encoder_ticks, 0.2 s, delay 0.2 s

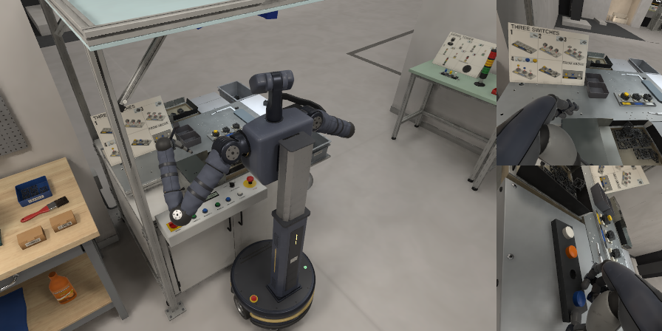R joints -5 61 -19 124 39 -48 -10, 439 -285 131, 27 -22 -94, 68 74 2, 20, tips 17 23 106, 17 71 108, 6 44 74, -10 40 66, -21 39 59. L joints -18 50 43 135 85 -79 50, 382 307 361, 9 -70 -71, -97 -21 9, 96, tips 15 12 123, 21 -106 124, 4 -106 125, -13 -107 122, -28 -104 102. Torso joints 767. Base. Camera -937 742 1350, 66 -41 -64, -54 -84 -2
1991,2736,1832,3461,2489,1504,1932,20,17,23,106,17,71,108,6,44,74,-10,40,66,-21,39,59,1844,2612,2541,3589,3013,1149,2621,96,15,12,123,21,-106,124,4,-106,125,-13,-107,122,-28,-104,102,767,0,0,2048

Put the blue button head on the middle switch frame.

1991,2733,1829,3457,2487,1507,1930,13,18,28,106,18,66,107,6,44,74,-10,40,65,-21,39,60,1845,2613,2539,3588,3013,1150,2622,96,15,12,123,21,-106,124,4,-106,125,-13,-107,122,-28,-104,102,767,0,0,2048
